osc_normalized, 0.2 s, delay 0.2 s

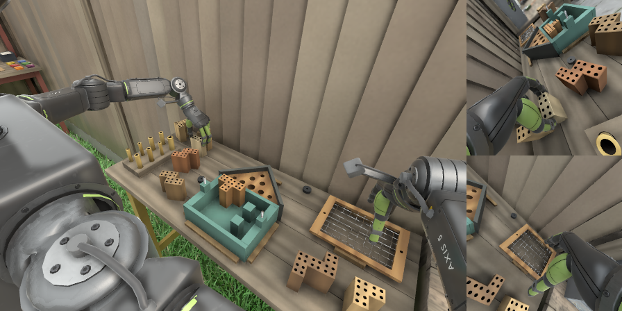R 472 -432 190, -1 -1 -100, 98 18 -2, 96, tips 15 -12 123, 21 106 124, 4 106 125, -13 107 122, -28 104 102. L 575 219 75, 0 0 -100, -3 100 0, 57, tips 16 -11 124, 24 -83 126, 6 -82 125, -10 -40 66, -21 -39 59. Base. Camera 35 -377 593, 63 48 -60, 61 -79 1

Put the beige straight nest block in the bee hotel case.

[0.000, 0.000, 0.000, 0.000, 0.000, 0.000, -1.00, 0.000, 0.000, 0.000, 0.000, 0.000, 0.000, 0.000, 0.000, 0.000, 0.000, 0.000, 0.000, 0.000, 0.000, 0.000, -0.004, -0.007, 0.111, 0.000, 0.000, 0.000, 0.18, 0.009, -0.128, -0.022, -0.005, 0.034, -0.009, -0.002, 0.059, -0.016, 0.001, -0.003, -0.012, -0.002, 0.000, -0.013, 0.000, 0.000, 0.000]
